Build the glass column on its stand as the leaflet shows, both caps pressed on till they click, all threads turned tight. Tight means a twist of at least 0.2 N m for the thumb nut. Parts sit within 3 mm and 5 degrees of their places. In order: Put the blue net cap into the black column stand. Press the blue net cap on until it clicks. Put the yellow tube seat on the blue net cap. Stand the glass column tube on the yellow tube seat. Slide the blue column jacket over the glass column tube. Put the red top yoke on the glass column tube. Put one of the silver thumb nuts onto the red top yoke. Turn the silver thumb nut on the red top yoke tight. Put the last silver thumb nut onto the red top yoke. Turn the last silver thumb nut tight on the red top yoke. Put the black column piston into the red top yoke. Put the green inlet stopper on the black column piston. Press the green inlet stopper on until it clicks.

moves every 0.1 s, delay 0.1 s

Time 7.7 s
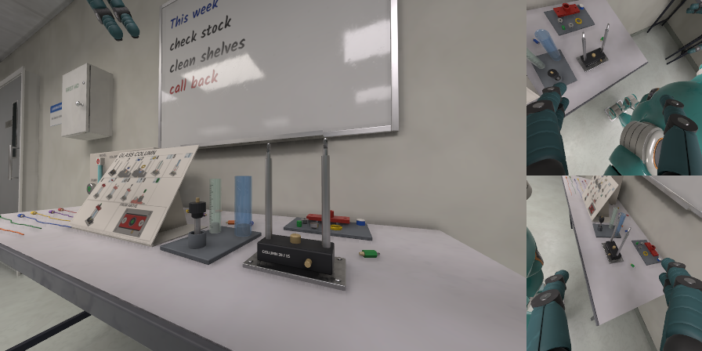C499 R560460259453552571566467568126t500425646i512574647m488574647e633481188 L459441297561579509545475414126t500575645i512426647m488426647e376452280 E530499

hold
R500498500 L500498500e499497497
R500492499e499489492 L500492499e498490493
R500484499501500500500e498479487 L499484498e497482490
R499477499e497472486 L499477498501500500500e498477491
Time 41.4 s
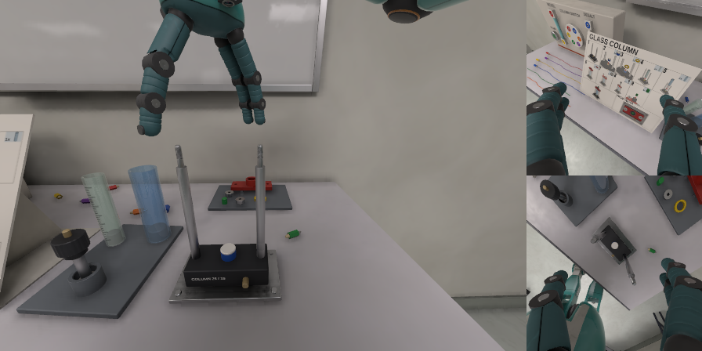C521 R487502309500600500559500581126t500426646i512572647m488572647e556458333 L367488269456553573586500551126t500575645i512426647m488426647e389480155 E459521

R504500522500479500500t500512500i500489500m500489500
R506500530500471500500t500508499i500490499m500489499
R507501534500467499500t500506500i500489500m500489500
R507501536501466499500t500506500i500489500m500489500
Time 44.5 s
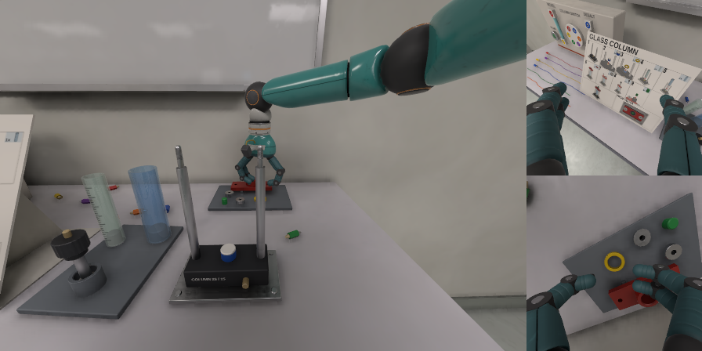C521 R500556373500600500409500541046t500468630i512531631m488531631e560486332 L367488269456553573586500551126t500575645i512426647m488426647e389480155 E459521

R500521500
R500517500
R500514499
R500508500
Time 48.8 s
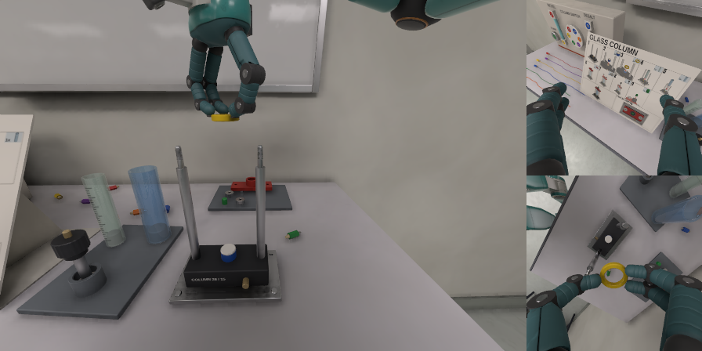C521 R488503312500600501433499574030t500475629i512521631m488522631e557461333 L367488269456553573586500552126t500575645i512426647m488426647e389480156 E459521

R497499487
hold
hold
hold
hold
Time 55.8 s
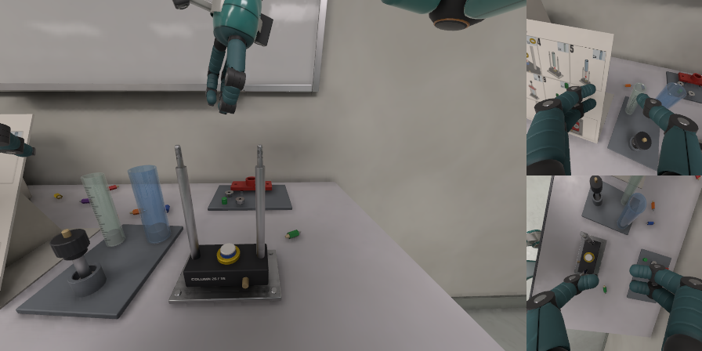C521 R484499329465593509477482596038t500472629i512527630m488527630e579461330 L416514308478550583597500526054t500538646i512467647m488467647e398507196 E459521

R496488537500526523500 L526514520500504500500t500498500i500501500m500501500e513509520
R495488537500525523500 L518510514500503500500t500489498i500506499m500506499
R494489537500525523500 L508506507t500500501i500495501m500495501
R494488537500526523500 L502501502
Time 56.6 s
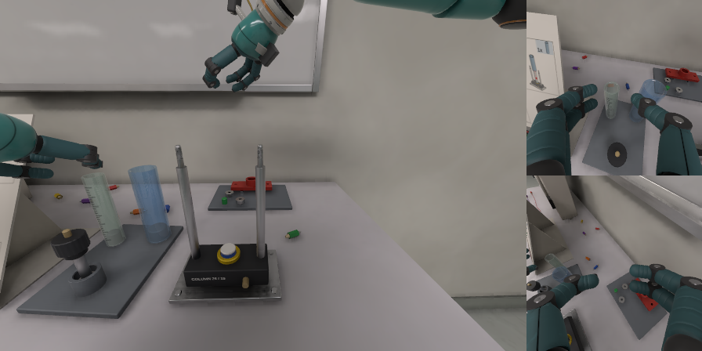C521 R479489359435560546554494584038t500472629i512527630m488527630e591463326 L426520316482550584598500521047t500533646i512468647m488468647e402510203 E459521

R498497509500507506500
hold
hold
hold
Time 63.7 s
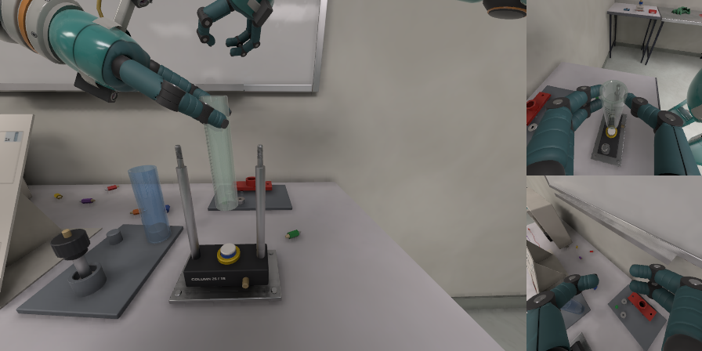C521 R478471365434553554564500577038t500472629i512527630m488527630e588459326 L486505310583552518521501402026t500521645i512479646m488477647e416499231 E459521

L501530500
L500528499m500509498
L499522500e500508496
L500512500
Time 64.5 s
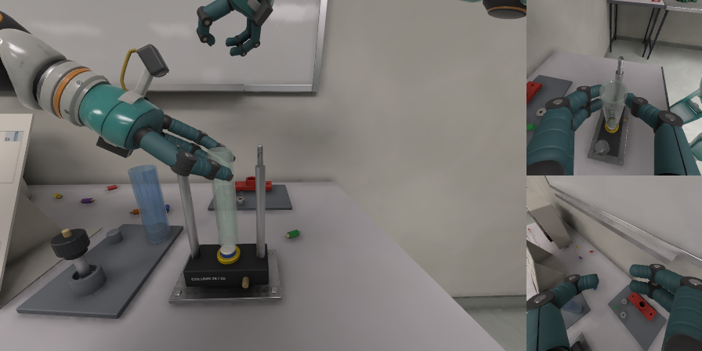C521 R478470365434553554564500577038t500472629i512527630m488527630e588459326 L486519310583553518521501402026t500521645i512479646m488477647e417504229 E459521

hold
hold
L500504500500500501500
L500508500501500502500
L500510500
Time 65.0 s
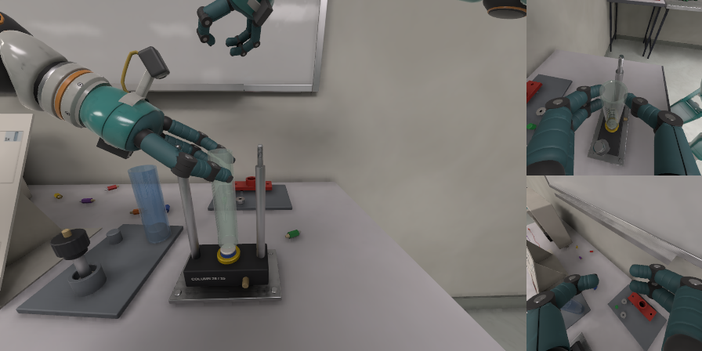C521 R478470365434553554564500577038t500472629i512527630m488527630e588459326 L486520310582555519521502402026t500521645i512479646m488477647e417504229 E459521

L500508500
L500507500
L500506500
L500506500
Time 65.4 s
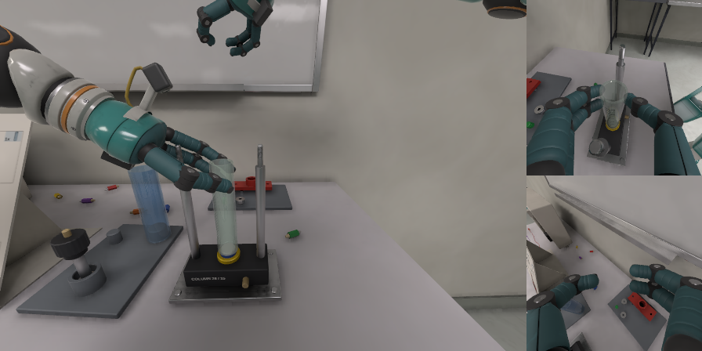C521 R478470365434553554564500577038t500472629i512527630m488527630e588459326 L486524310582555519521502402026t500521645i512479646m488477647e417506228 E459521

L500506500
L500504500
hold
hold
Lt500496499i500503500m500505499
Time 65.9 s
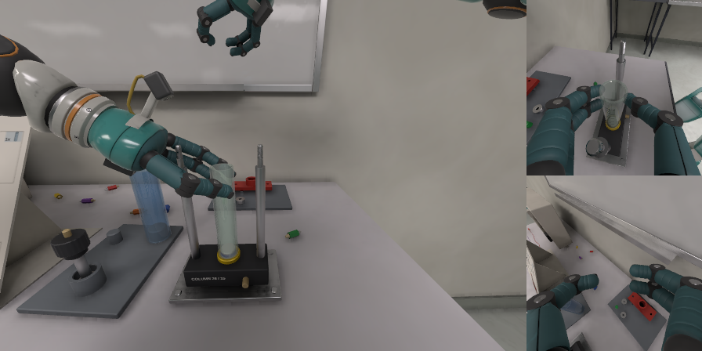C521 R478471365434553554564500577038t500472629i512527630m488527630e588459326 L486525310582555519521502402026t500521645i512479646m488477647e418507228 E459521

Lt500501500i500501500m500501500
Lt500502500i500498500m500498500
Lt500503500i500497500m500497500
Lt500503500i500496500m500496500
Lt500506500i500494500m500495500
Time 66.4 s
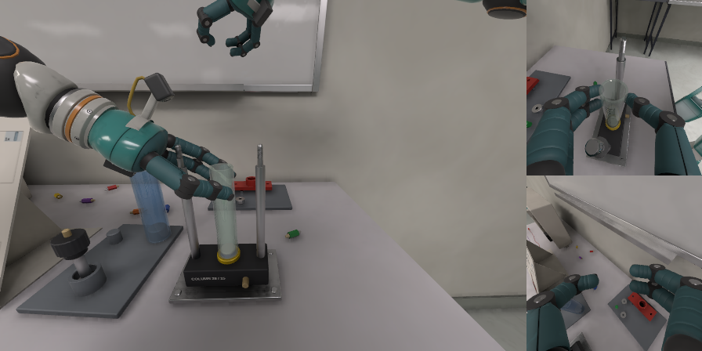C521 R478471365434553554564500577038t500472629i512527630m488527630e588459326 L486525310582555519521502402031t500524645i512477646m488475647e418507228 E459521

Lm500497500
hold
hold
hold
hold
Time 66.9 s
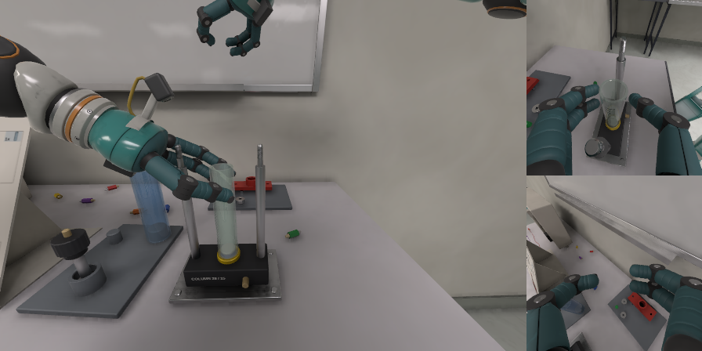C521 R478470365434553554564500577038t500472629i512527630m488527630e588459326 L486525310582555519521502402041t500529646i512472646m488472647e418507228 E459521

hold
L500489500t500508500i500492500m500492499
L500478500t500511500i500489500m500489499
L500470500
L499468500499500500500t500505500m500495500
L497462501499499500500
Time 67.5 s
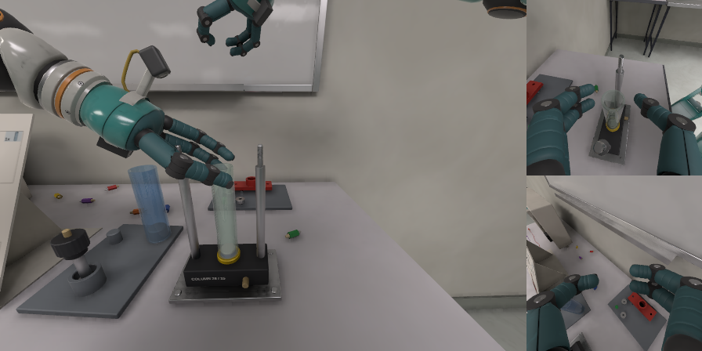C521 R478470365434553554564500577038t500472629i512527630m488527630e588459326 L486517310582555519521502402058t500538646i512463646m488463646e417503229 E459521

L492460502500497500500
L477471506500492499500
L462486510500487498500
L453495513500484498500e482497482
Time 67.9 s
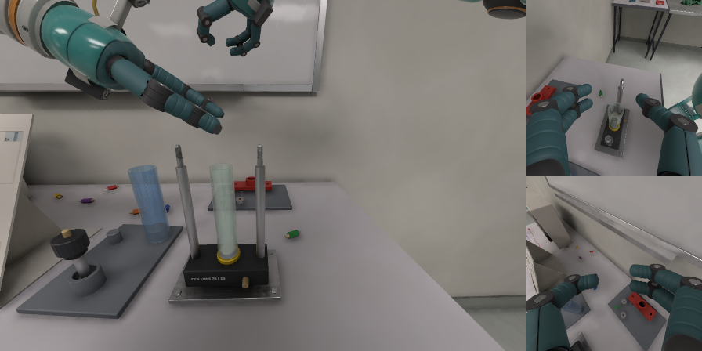C521 R478470365434553554564500577038t500472629i512527630m488527630e588459326 L479502312580554525529501404062t500540646i512461646m488461647e411496228 E459521

L451499514501484498500e483497482
L451502514501484498500
L453506514500485498500
L455513514500486499500
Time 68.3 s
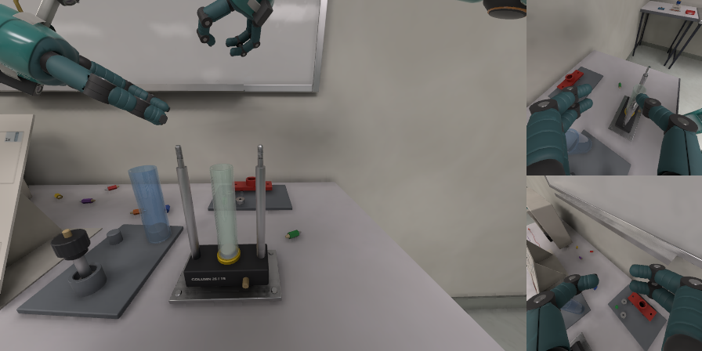C521 R478471365434553554564500577038t500472629i512527630m488527630e588459326 L461502317575552542548501412062t500540646i512461646m488461647e406495223 E459521

L458521513500488499500
L463528511500491499500
L470531509501493500500
L479527506501495500500
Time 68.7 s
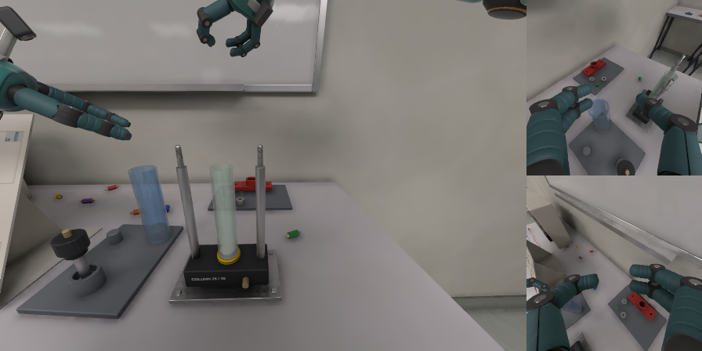C521 R478471365434553554564500577038t500472629i512527630m488527630e588459326 L440512323567551555564500423062t500540646i512461646m488461647e405500218 E459521

L487518504
L494509502500499500500
hold
hold
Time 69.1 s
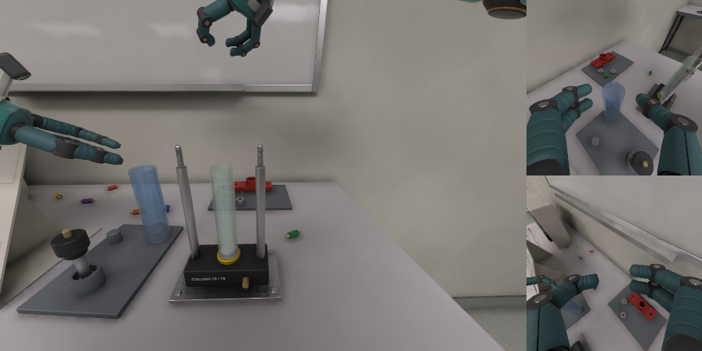C521 R478471365434553554564500577038t500472629i512527630m488527630e588459326 L435518325565550557566500425062t500540646i512461646m488461647e406502218 E459521

L500500500
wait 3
L505509504
L509518509
L511524511
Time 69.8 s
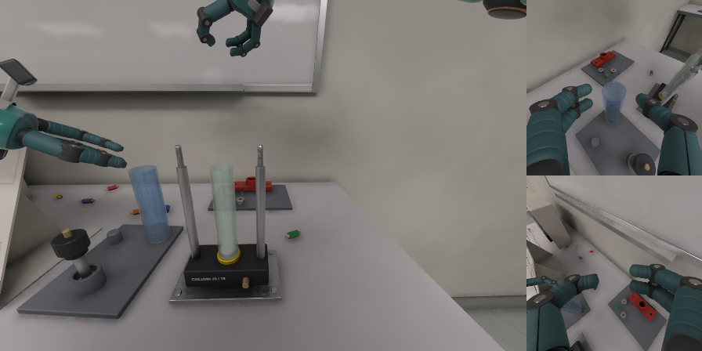C521 R478471365434553554564500577038t500472629i512527630m488527630e588459326 L437522327565550557566500425062t500540646i512461646m488461647e408503219 E459521

L510522510
L509519508
L507515507
L506512506
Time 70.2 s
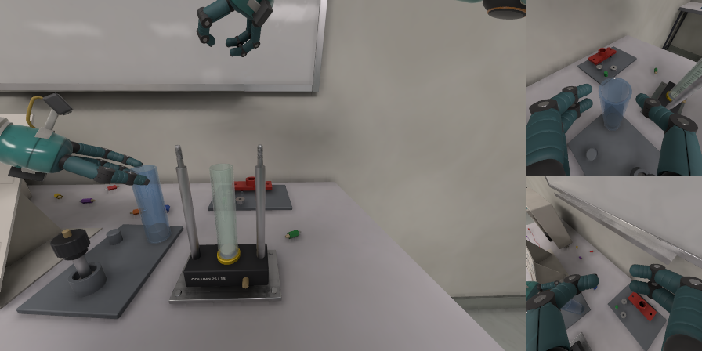C521 R478471365434553554564500577038t500472629i512527630m488527630e588459326 L441530330565550557566500425062t500540646i512461646m488461647e412506223 E459521

L506511505
L503507503
hold
hold
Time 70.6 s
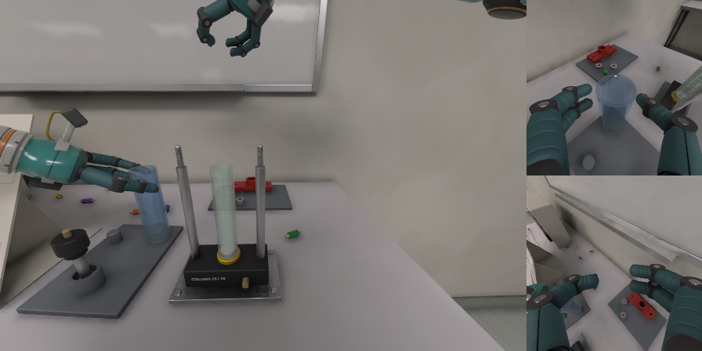C521 R478471365434553554564500577038t500472629i512527630m488527630e588459326 L443534332565550557566500425062t500540646i512461646m488461647e414507224 E459521

hold
R500500500
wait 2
Lt500495500i500505500m500505500
hold
Lt500495500i500505500m500505500
Lt500495500i500505500m500505500
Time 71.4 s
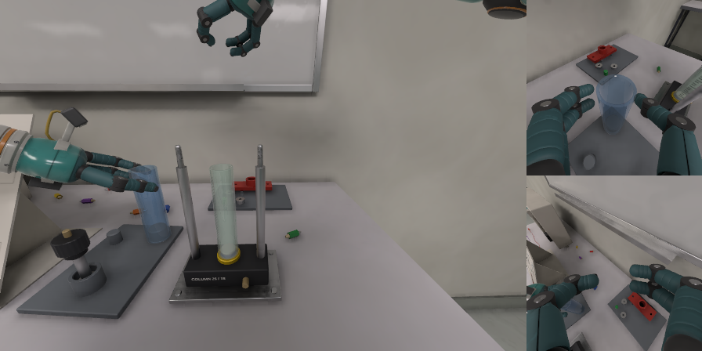C521 R478471365434553554564500577038t500472629i512527630m488527630e588459326 L443533332564550557566500425053t500536646i512465646m488465647e414507224 E459521

Lt500495500i500505500m500505500
Lt500495500i500505500m500505500
Lt500495500i500505500m500505500
Lt500498500i500505500m500505500
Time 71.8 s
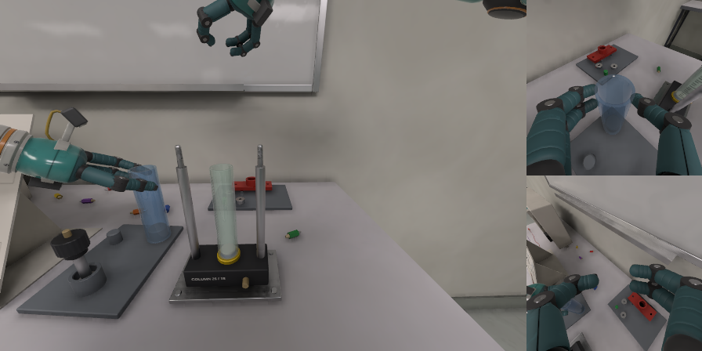C521 R478471365434553554564500577038t500472629i512527630m488527630e588459326 L443533332564550557566500425044t500531646i512470646m488470647e414507224 E459521

Lt500500499i500505500m500500499
Lt500496499i500501500m500502500
Lt500492498i500502499m500504499
Lt500488498i500504499m500507499
Lt500490498i500506499
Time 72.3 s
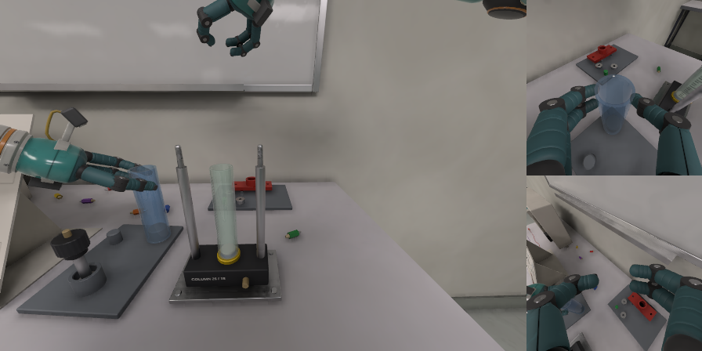C521 R478471365434553554564500577038t500472629i512527630m488527630e588459326 L443533332564550557566500425042t500530645i512471647m488470647e414507224 E459521

Li500507498m500508498
hold
hold
R500488500 L500495500
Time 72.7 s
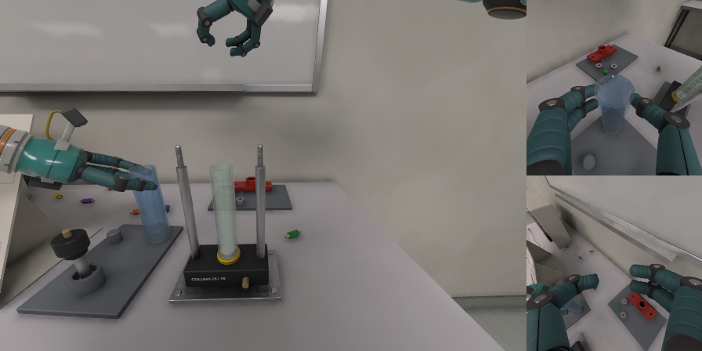C521 R478471365434553554564500577038t500472629i512527630m488527630e588459326 L443533332564550557566500425041t500529645i512472646m488470646e414507224 E459521

R500475500500501499500 L500489500
R499469500 L500485500
R499471500 L500485500
R500474500 L500479500e493489500
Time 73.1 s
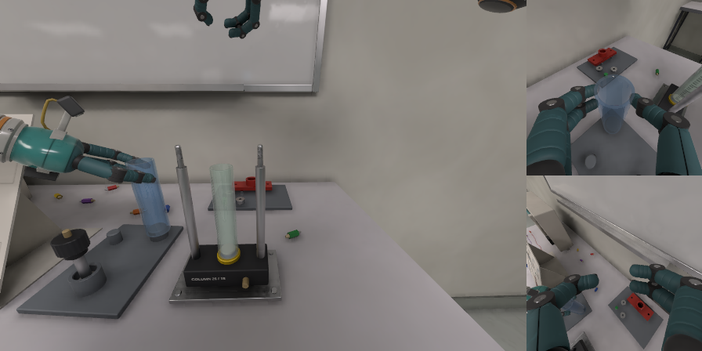C521 R478459365435553555564500577038t500472629i512527630m488527630e584456327 L443528332564550557566500425041t500529645i512472646m488470646e413505224 E459521

R500478500 L500470500e491485500
R500486500 L502463500e492482503
L506460501500502499500e495480506
L511456504500504499500
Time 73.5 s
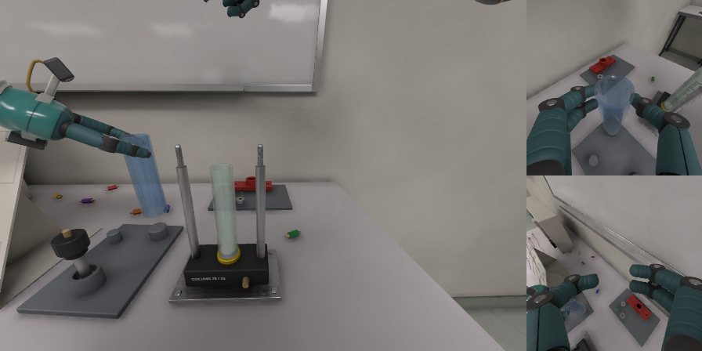C521 R478453365435553555564500577038t500472629i512527630m488527630e582455328 L444513332565550557566500425041t500529645i512472646m488470646e410498225 E459521

L517454506500505500500
L522452507500506500500
L523453506500507500500
L526456504500508500500
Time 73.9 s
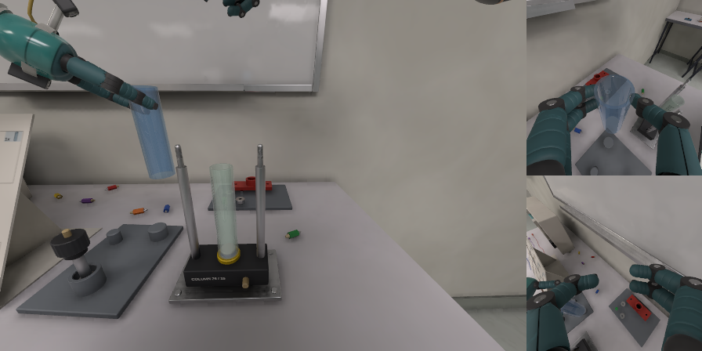C521 R478453365435553555564499577038t500472629i512527630m488527630e582455328 L452493335570550551559500419041t500529645i512472646m488470646e413486233 E459521

L531461500500510500500
L538473492500513500500
L543484484500516500500
L543494476500517500500
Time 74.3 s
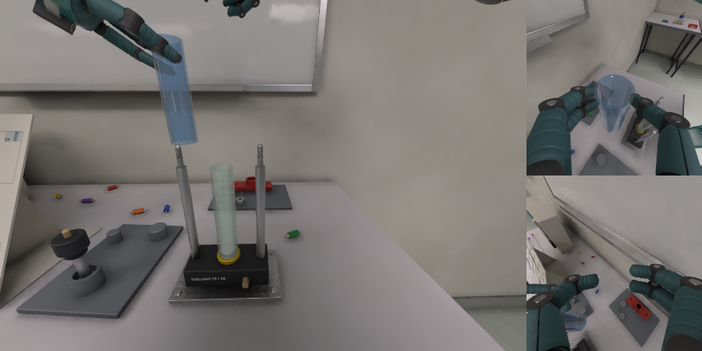C521 R478453365435553555564499577038t500472629i512527630m488527630e582455328 L466481332577550539546500411041t500529645i512472646m488470646e417479239 E459521

L539498470501516500500e502505501
L532501465500513500500
L524500463500510500500
L515500468500506500500
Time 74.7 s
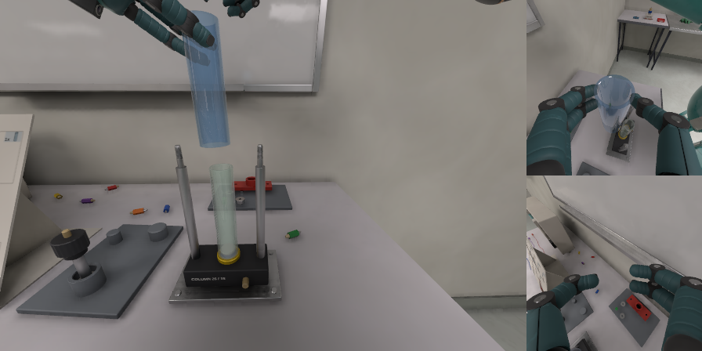C521 R478453365435553555564500577038t500472629i512527630m488527630e582455328 L482480319583550522526500403041t500529645i512472646m488470646e419481239 E459521

L509500478500504499500
L504500489
hold
hold
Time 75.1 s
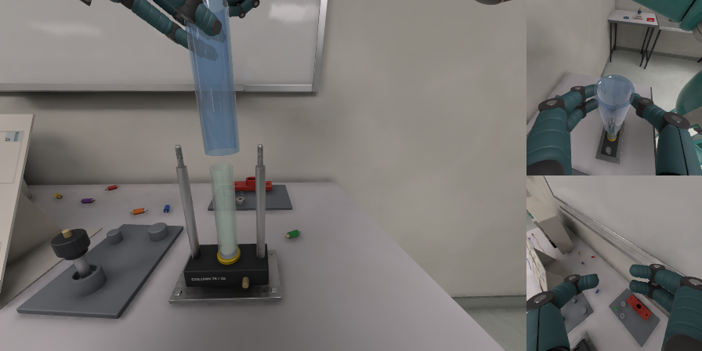C521 R478453365435553555564500577038t500472629i512527630m488527630e583455328 L485480310585550518521500402041t500529645i512472646m488470646e416485236 E459521

hold
hold
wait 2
L501506499500500502500
L502512498500500504500
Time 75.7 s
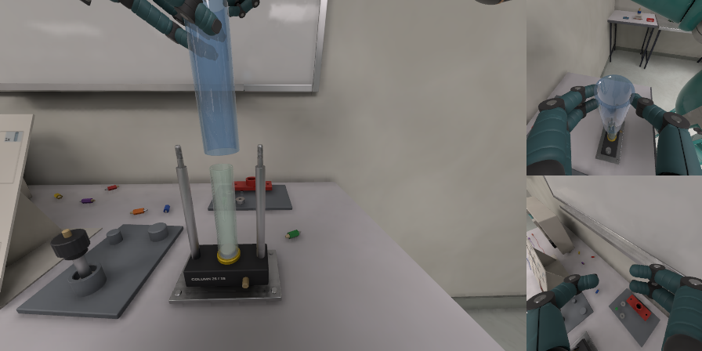C521 R478453365435553555564499577038t500472629i512527630m488527630e583455328 L485480311585550518521500402041t500529645i512472646m488470646e416485236 E459521

L501515498
L500515499
L500521499500500501500
L500527499
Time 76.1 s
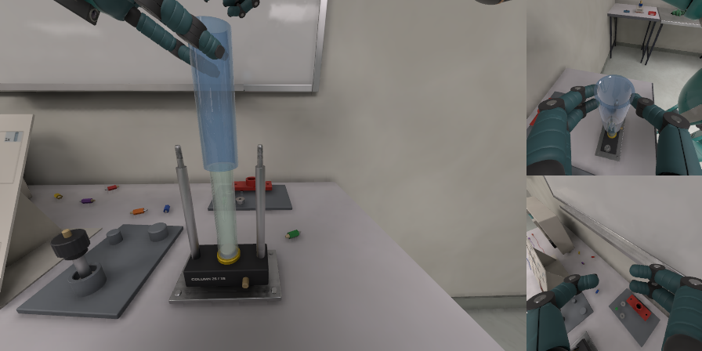C521 R478453365435553555564500577038t500472629i512527630m488527630e582455328 L486487310583553518521501402041t500529645i512472646m488470646e415489235 E459521

L500530500
L500531500
L500531500
L500532500
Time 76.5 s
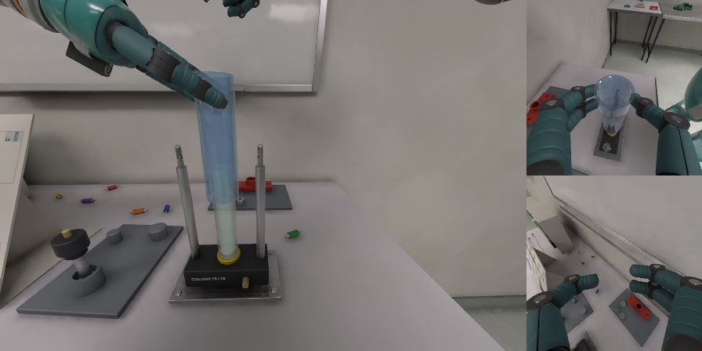C521 R478453365435553555564500577038t500472629i512527630m488527630e582455328 L486500310583553518521501402041t500529645i512472646m488470646e416497232 E459521

L500532500e501514494
L500531500
L499527500
L499521500
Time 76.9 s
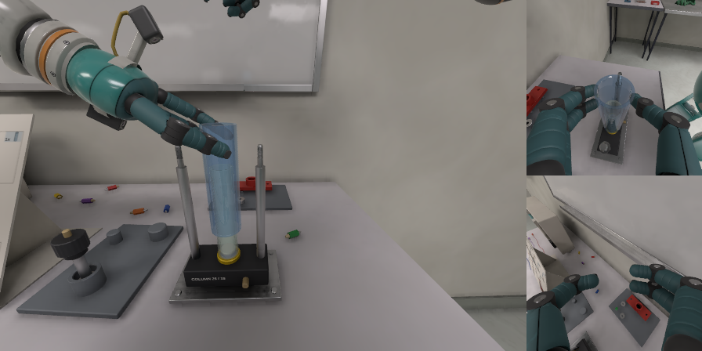C521 R478453365435553555564500577038t500472629i512527630m488527630e582455328 L486514310583553518521501402041t500529645i512472646m488470646e417503229 E459521

L500511500
hold
L500500500
L500500500
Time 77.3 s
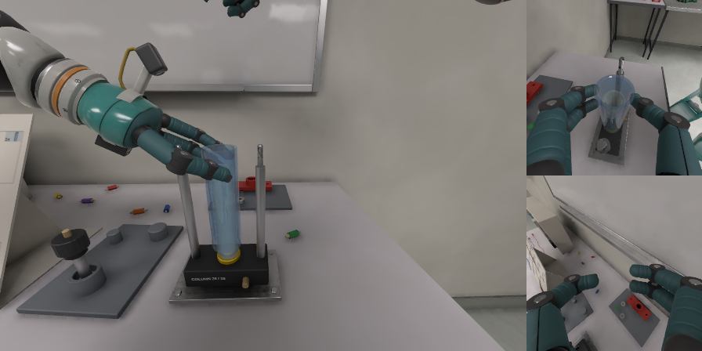C521 R478453365435553555564499577038t500472629i512527630m488527630e582455328 L486518310583553518521501402041t500529645i512472646m488470646e417505229 E459521

hold
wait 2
L501504500
L501509500
L500511500
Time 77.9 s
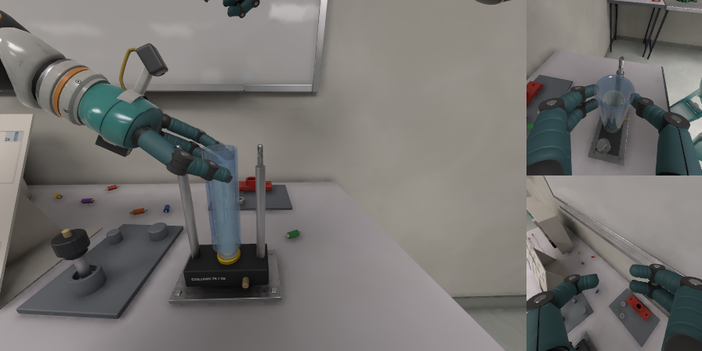C521 R478453365435553555564499577038t500472629i512527630m488527630e582455328 L486520310582554518521501402041t500529645i512472646m488470646e418506229 E459521

L500510500
L500508500
L500507500
L500507500
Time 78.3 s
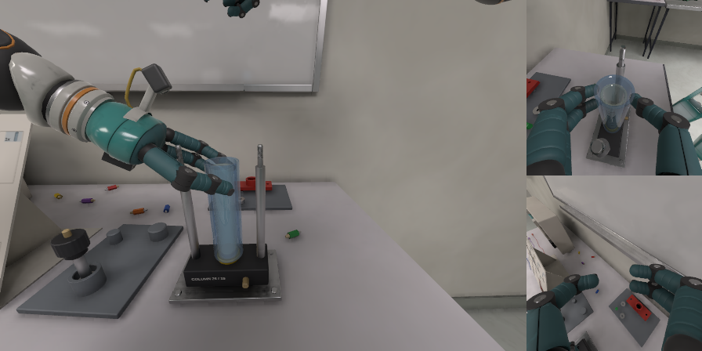C521 R478453365435553555564499577038t500472629i512527630m488527630e583455328 L486523310583553518521501402041t500529645i512472646m488470646e418507228 E459521

L500506500
L500504500
hold
hold
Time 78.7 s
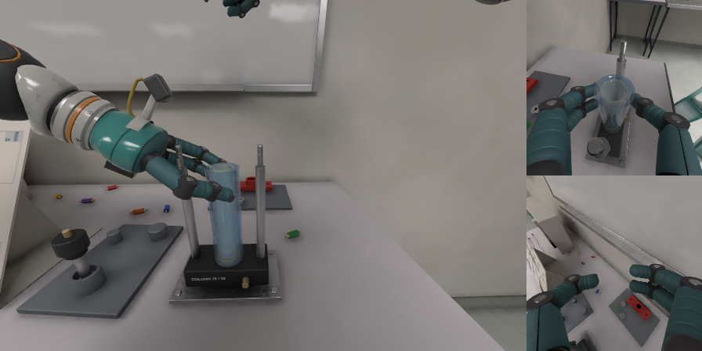C521 R478453365435553555564499577038t500472629i512527630m488527630e583455328 L486525310583553518521501402041t500529645i512472646m488471646e419508228 E459521

L500502500499500500500t500493498i500505499m500506499
R500500500 Lt500498500i500502500m500502500
Lt500501500i500499500m500499500
Lt500502500i500498500m500498500
Lt500503500i500496500m500497500
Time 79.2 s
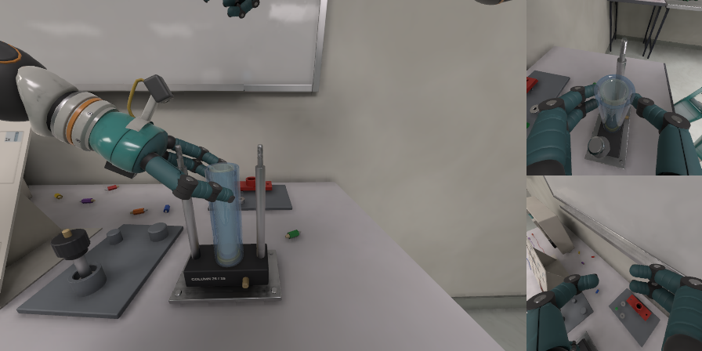C521 R478453365435553555564499577038t500472629i512527630m488527630e582455328 L486526310583553518521501402043t500531646i512471646m488469647e419508228 E459521

Lt500504500i500495500m500496500
Lt500505500i500495500m500496500
hold
hold
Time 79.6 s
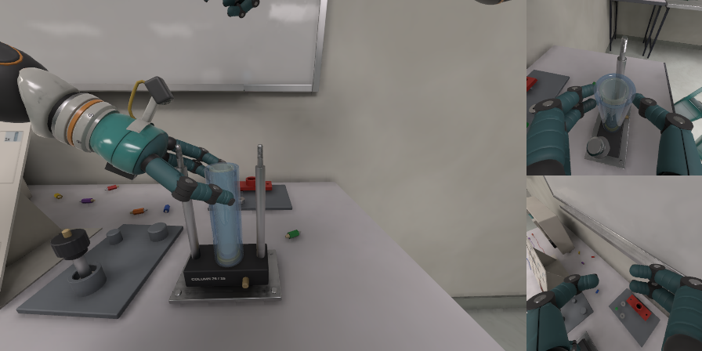C521 R478453365435553555564500577038t500472629i512527630m488527630e582455328 L486526310583553518521500402051t500534646i512467646m488466647e419508228 E459521

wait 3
Rt500498502i500502502m500502502
Rt500491509i500512510m500512510
Rt500476517i500529517m500529517
Rt500462514i500536514m500536514
